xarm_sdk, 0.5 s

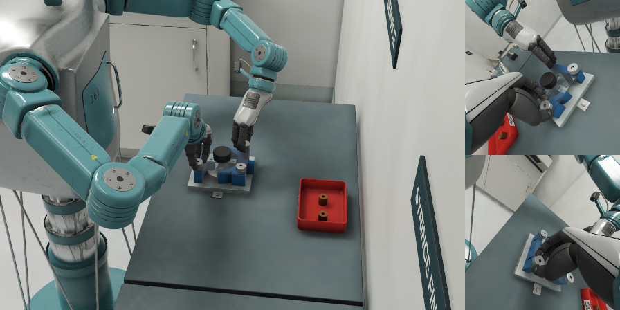R 367 -43 73, 0 0 -100, 24 97 0, 17, tips 15 31 124, 24 63 125, 6 63 125. L 472 47 72, 0 1 -100, 30 95 1, 17, tips 17 -31 123, 23 -64 124, 6 -63 125. Base. Camera 600 -1296 1062, -9 79 -61, 99 12 0
right.set_servo_cartesian([367.0, -43.3, 73.2, -179.8, 0.1, 166.3])
right.set_gripper_position(151)
right.move_thumb(14.7, 31.1, 123.7)
right.move_index(23.9, 62.9, 125.1)
right.move_middle(6.4, 63.2, 124.6)
left.set_servo_cartesian([472.4, 46.9, 72.2, 179.6, 0.0, 162.3])
left.set_gripper_position(153)
left.move_thumb(17.4, -31.5, 123.5)
left.move_index(23.0, -64.3, 124.3)
left.move_middle(6.1, -63.2, 124.7)
base.move(0.0, 0.0, 0.0)

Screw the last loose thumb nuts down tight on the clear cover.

right.set_servo_cartesian([367.6, -42.6, 73.0, -180.1, 0.3, 110.0])
right.set_gripper_position(20)
right.move_thumb(16.8, 47.0, 118.7)
right.move_index(22.9, 55.2, 122.2)
right.move_middle(6.4, 56.3, 121.7)
left.set_servo_cartesian([473.4, 44.6, 71.8, 180.2, -0.2, 105.6])
left.set_gripper_position(22)
left.move_thumb(14.4, -43.7, 119.5)
left.move_index(23.1, -58.4, 123.3)
left.move_middle(6.1, -57.3, 121.7)
base.move(0.1, 0.0, 0.0)
